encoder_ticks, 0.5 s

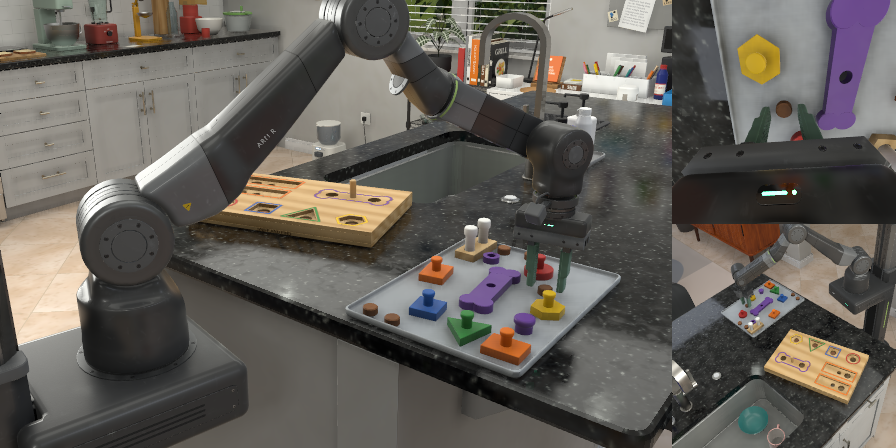R joints 16 60 55 0 65 -38, 670 -239 28, 0 0 -100, -38 92 0, 38. Torso joints 524. Base. Camera -248 -881 531, 56 75 -35, 80 -60 -1
2227,2726,2679,2050,2787,1614,38,524,0,0,2048

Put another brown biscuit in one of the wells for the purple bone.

2228,2730,2679,2050,2783,1613,20,524,0,0,2048
